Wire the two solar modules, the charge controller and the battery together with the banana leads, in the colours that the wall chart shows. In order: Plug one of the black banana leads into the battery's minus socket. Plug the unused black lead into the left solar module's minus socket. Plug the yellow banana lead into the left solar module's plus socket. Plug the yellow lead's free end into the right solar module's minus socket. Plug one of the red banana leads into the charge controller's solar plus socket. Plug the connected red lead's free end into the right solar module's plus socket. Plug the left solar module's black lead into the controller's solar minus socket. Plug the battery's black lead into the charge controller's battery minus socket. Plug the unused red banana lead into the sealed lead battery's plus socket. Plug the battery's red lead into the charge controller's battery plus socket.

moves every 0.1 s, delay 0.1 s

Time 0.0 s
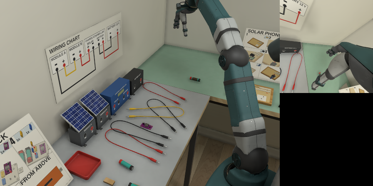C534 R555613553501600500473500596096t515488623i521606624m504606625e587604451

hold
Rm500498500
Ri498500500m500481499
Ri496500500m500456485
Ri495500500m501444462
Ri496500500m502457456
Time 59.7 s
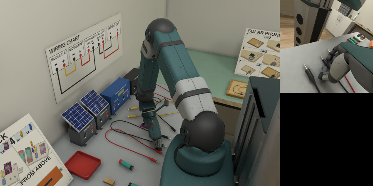C534 R528710453527596499500499400013t517527606i518566608m507543574e522580449

Rt500503500i500495500
Ri500495500
Rt500502500i500495500
Rt500503500i500495500
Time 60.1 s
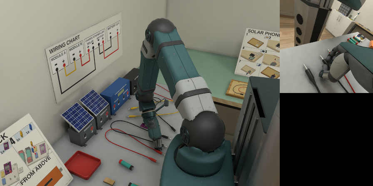C534 R528710453527596499500499400005t517532606i518560608m507543574e522580449

Rt500501500i500499500
Rt500501499i500497498m500500499
Rt501504497i501495496m500500497
Rt501507496i502493495
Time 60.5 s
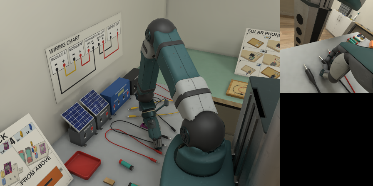C534 R528710453527596499500499400003t517533606i518557608m507543574e522580449

Ri501494497m500500497
Rt501507497i501493497m500500497
Rm500500497
Rt501507497m500500497
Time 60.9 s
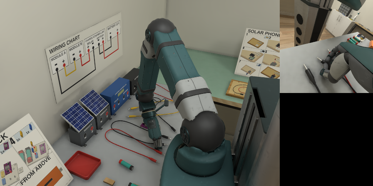C534 R528710453527596499500499400000t518535605i519556607m507543570e522580449

Rm500500497
hold
Rt501509495i502491495m500500497
R500498500t502515492i503486492
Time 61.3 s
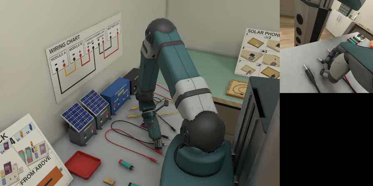C534 R528710453527596499500499400000t518535606i519556607m507543566e522580449

R500493500501501500500t502515491i503485491m500501498
R499484500502502498500t502517491i503485491m500501498
R498475500503505496500t502517490i503485490
R495465499507511491500m500501499
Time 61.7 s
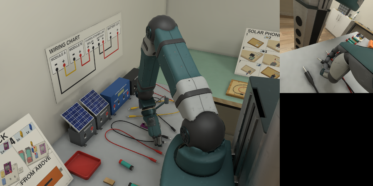C534 R528705454529596501497501400000t518535606i519555608m507544564e523577447

R491457499512519486500m500501499
R489453499515525482500
R487454499516529482500
R485461500517531483500
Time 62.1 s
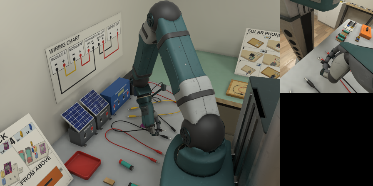C534 R525686453550586506471523407000t518535606i519555608m507545563e523563436

R483469500517532484500
R480476500517533485500
R478482501517534487500
R478487501517535489500
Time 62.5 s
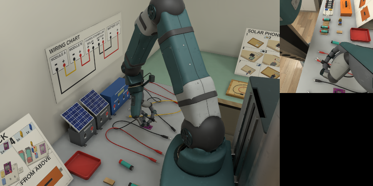C534 R517673453570572498442554439000t518535606i519555608m507545563e523554425

R477490501516536490500
R477493501515536492500
R477495501515537494500
R477497501515537495500
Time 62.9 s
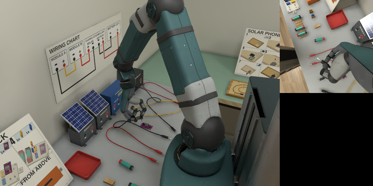C534 R506669452572565476432572489000t518535606i519555608m507545563e522552420

R477498501514538496500
R476499501513538498500
R476500500512538499500
R477502499511538500500
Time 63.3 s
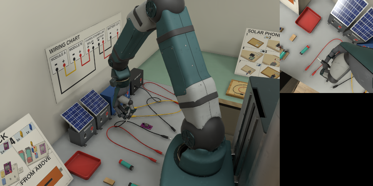C534 R495668451555569453443572539000t518535606i519555608m507545563e521550416

R477503499510539502500
R476504499510539503500
R476506498509539504500
R476510498508539506500
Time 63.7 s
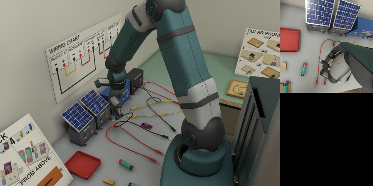C534 R483670450522578441475563574000t518535606i519555608m507545563e521548413

R476515497507539507500
R475524497506539508500
R474533498505538510500
R476542499503533510500
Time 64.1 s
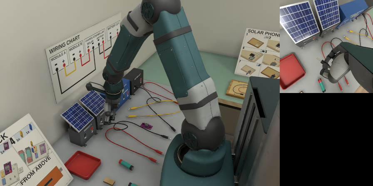C534 R471679449480583448515555582000t518535606i519555608m507545563e518549412

R479546500502528509500
R482541501501521507500
R485532502501515505500
R489520503500508503500
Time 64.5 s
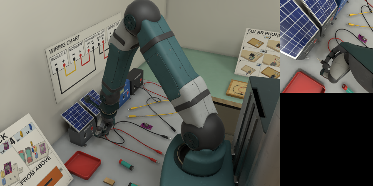C534 R461696450454580462538557573000t518535606i519555608m507545563e507558418

R493510503
R497503502
hold
hold
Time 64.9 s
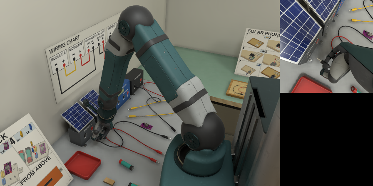C534 R458700451451579464540557571000t518535606i519555608m507545563e503563421

R500500500
hold
R498500502501498500500
R496500503501496500500
R495500503501496500500
R495500503501496499500
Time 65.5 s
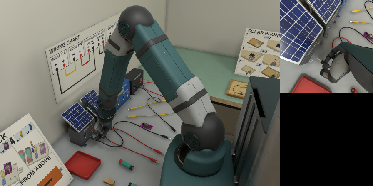C534 R457700451452580464538557573000t518535606i519555608m507545563e502563421

R495500503501496499500
R495500503501496499500
R495500503501496500500
R494500503
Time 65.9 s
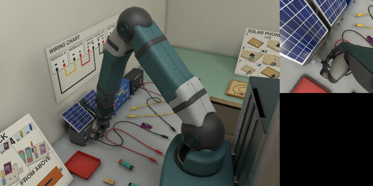C534 R455700453455580461534556576000t518535606i519555608m507545563e502564422

R494499503
R495499503
R495500503
R495500503
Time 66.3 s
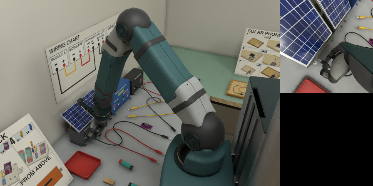C534 R453700454455580461532555577000t518535606i519555608m507545563e501565422

R495500502500499500500
R497500502
hold
hold
